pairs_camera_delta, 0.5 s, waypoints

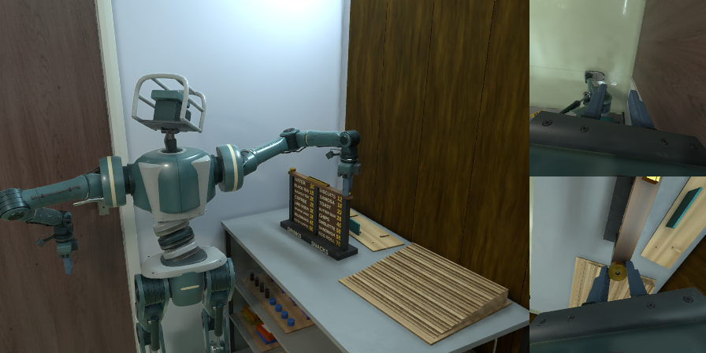R 319 58 1814, 2 95 32, 46 -29 84, 27. L -761 355 1826, 1 95 32, -32 -30 90, 36. Base. Camera 918, -1 -95 -32

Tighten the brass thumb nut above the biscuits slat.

R: position x=+0 y=+1 z=+0 rotation rx=-0.2 ry=-12.2 rz=-4.1 grip=+15 | L: position x=+0 y=+0 z=+0 | base forward=+0 left=+0 turn_left=+0.0
